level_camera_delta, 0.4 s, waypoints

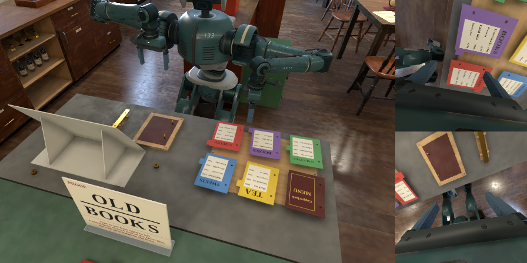R -184 553 1042, 0 100 0, -91 0 43, 110. L 231 695 897, -2 100 -3, -25 -3 -97, 110. Base. Camera 820, 0 67 74, 100 -1 0

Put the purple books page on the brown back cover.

R500500500 L505502506504498497500 B500500500
